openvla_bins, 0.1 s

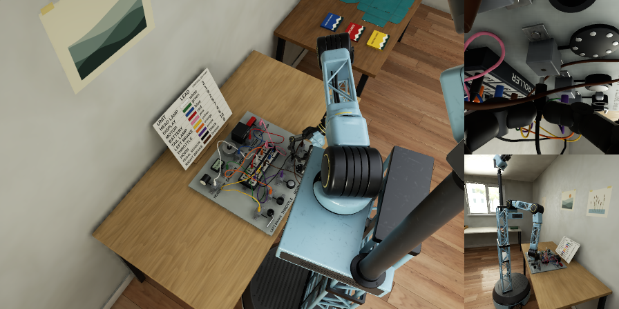R 294 9 1842, -65 66 39, 54 75 -37, 5, tips 0 -17 158, 30 94 177, 0 11 161, -30 93 177. Base. Camera 1657, 0 -53 -85

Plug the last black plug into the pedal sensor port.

129 129 129 124 124 131 0 128 128 128 128 128 128 128 128 128 128 128 128 128 128 128
